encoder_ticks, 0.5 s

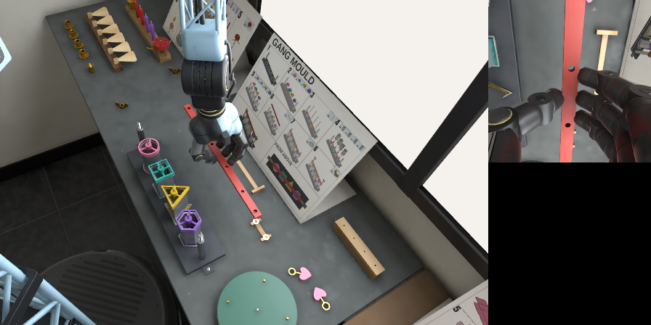R joints 31 71 -17 120 -45 -22 54, 380 -362 123, 8 -7 -99, 68 -72 10, 12, tips 0 -19 175, 30 17 177, 0 17 178, -30 17 178. Torso joints 874. Camera -172 -514 905, 57 9 -82, 23 -97 6
2404,2851,1851,3417,1538,1792,2659,12,0,-19,175,30,17,177,0,17,178,-30,17,178,874

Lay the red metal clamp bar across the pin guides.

2329,2822,1798,3595,1609,1677,2598,0,0,-2,168,30,8,174,0,6,175,-30,8,175,875
